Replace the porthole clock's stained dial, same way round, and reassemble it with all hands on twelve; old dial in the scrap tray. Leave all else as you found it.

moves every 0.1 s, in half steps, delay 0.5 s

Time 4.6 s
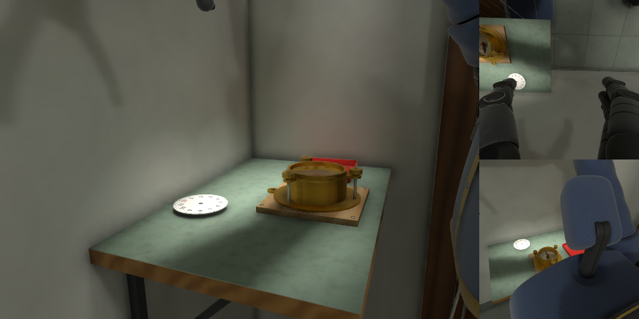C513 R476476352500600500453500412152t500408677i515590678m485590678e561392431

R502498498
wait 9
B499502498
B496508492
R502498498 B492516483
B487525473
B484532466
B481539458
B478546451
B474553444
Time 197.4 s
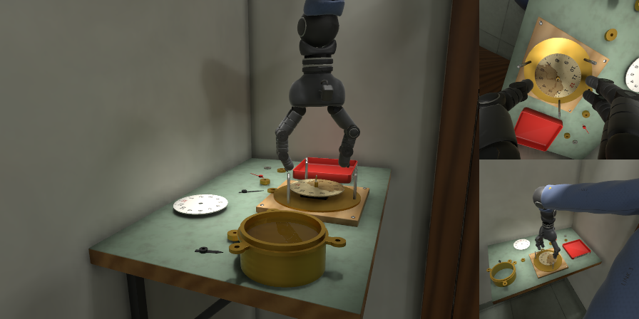C513 R537546434500600500400500504096t500440677i515558678m485558678e643429422

R498526498
R499520496
R499512496
R498508498e499506504
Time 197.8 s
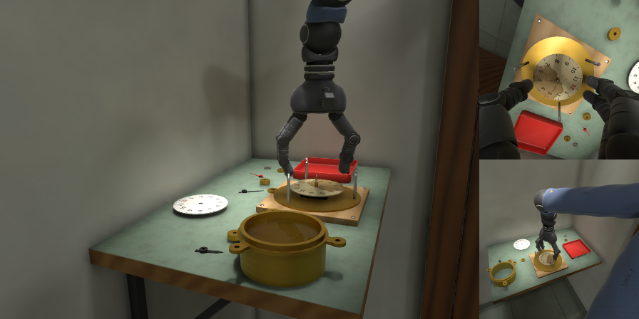C513 R537552434498600500400498504096t500440677i515558678m485558678e644433424

R498504498e500502502
Re502502502
R500500498
Rt500505500i500495500m500495500
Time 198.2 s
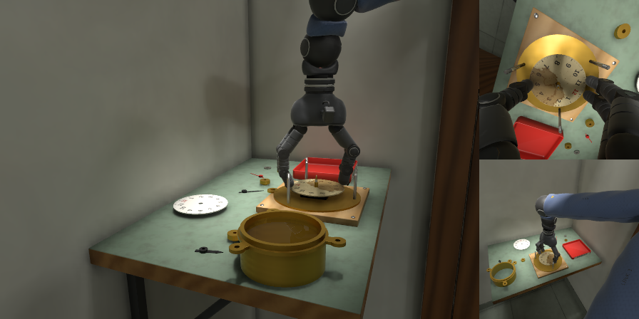C513 R537557434498600500400498504096t500440677i515558678m485558678e643436426

Rt500512500i500488499m500487499
Ri500499500m500499500
Rt500510498i500503500
Rt500501500i500497501m500496501
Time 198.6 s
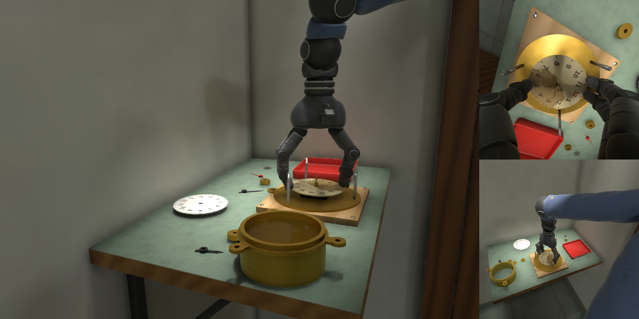C513 R537557434498600500400498503096t500440677i515558678m485558678e643435426

Rt500505500i500490500m500490500
Rt500511500i500486500m500486500
Rt500514499i500488499m500488499
Rt500516499m500488499
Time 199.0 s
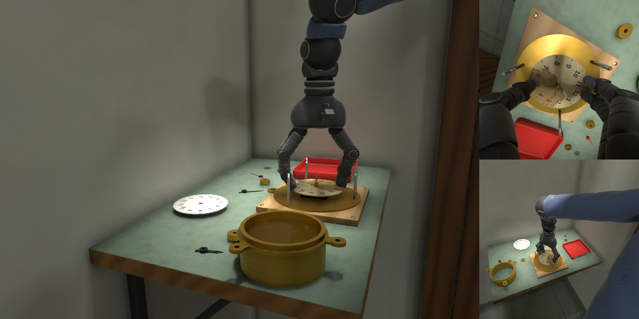C513 R537557434499600500400498503085t500448676i515555678m485555678e643435426

hold
hold
Rt500515499
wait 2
R500498498
R500496498
R500490498
R498482498500500498500
R498476498501500496500
R498466498
R498462498
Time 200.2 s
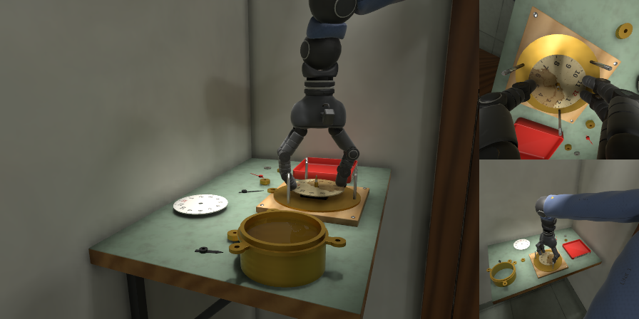C513 R537557434498600500400498503084t500446676i515552678m485552678e643435426

R500472498
hold
R498496498
hold
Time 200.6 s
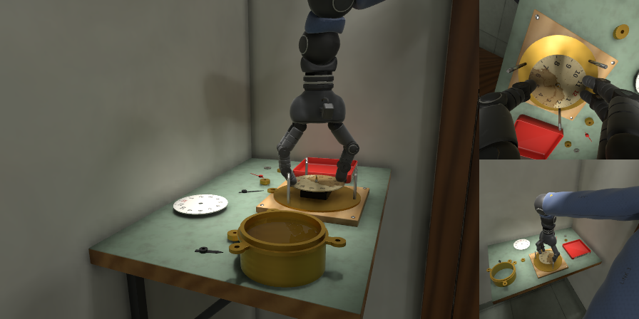C513 R537552434500600500400500503084t500446676i515552678m485552678e642433425

hold
hold
R500472498e501486490
R501448504e506474483
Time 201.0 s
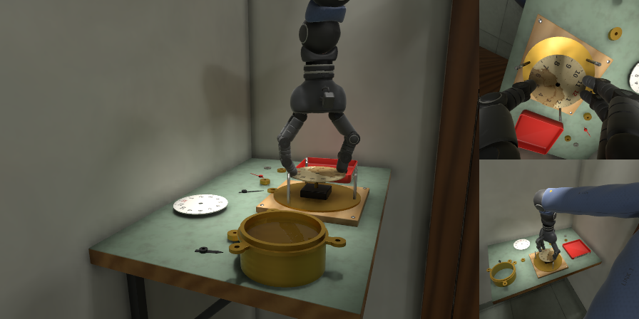C513 R537550434500600500400500504084t500446676i515552678m485552678e643431424

R510438534500498500500e512474483
R522450567498496500500e517486490
R532470597498494500500e517498496
R535488609500490498500e510506503
R535496609502490498500e503510506
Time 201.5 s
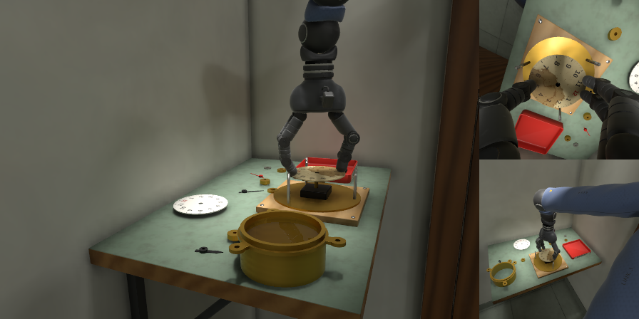C513 R537544434500600500400500503084t500446676i515552678m485552678e644428421

R536498611502490498500e499510508
R538498612502488500500e493510507
R535502607502488500500
R530526595504490499500
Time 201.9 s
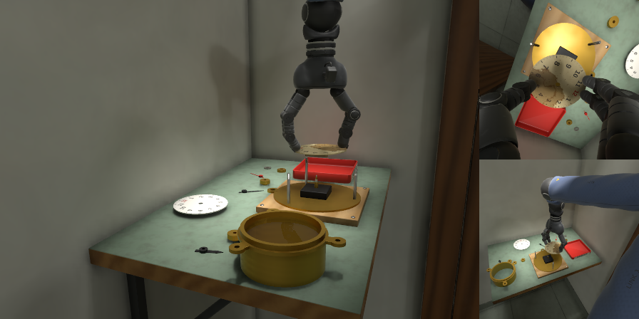C513 R543538449500600499400500500084t500446676i515552678m485552678e647426420

R524552578502492498500
R514566548502494498500
R507562523502496500500e495536522
R501544504
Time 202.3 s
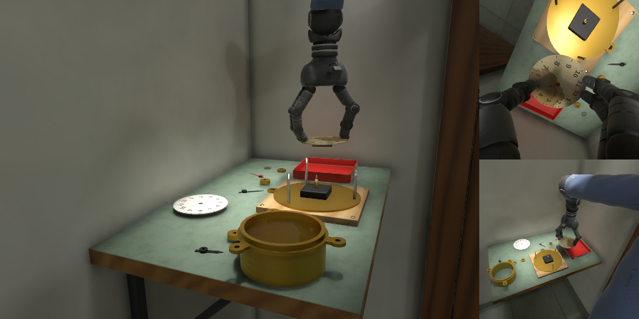C513 R552538476500600499400499491084t500446676i515552678m485552678e646428421

R500524500502498500500
R498510498
R500502498502500500500
hold
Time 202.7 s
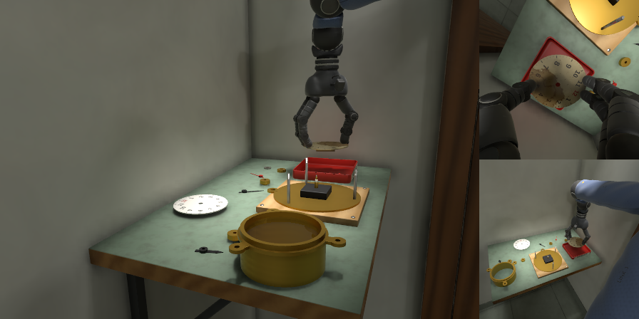C513 R555549488500600499401500486084t500446676i515552678m485552678e644435426

R498496498
hold
hold
hold
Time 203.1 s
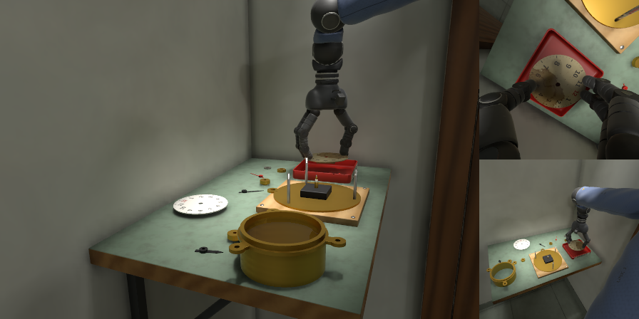C513 R556554488500600499401500485084t500446676i515552678m485552678e645437427

R500506498
R502514500
R502524500
R500526500
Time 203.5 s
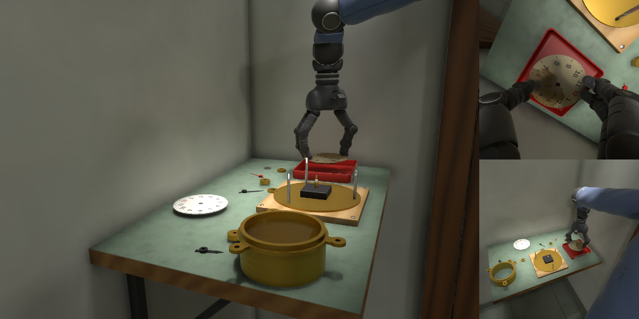C513 R556554489500600500401500485084t500446676i515552678m485552678e645437427

R498522498
R498516498
R498510498
R498506498
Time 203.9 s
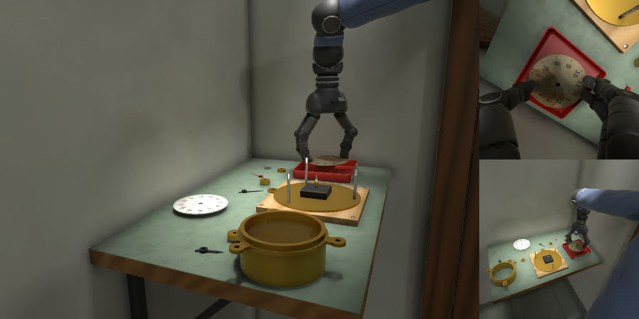C513 R556557489500600500401500485084t500446676i515552678m485552678e645439428

hold
R501500496
hold
hold
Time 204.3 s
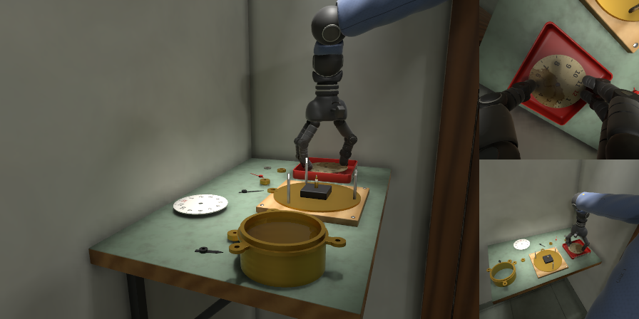C513 R556562489500600500401500485084t500446676i515552678m485552678e645442430

hold
R500500498500498498500t500508500i500494500m500494500
Rt500501500i500501500m500500501
Rt500498500i500502500m500502500
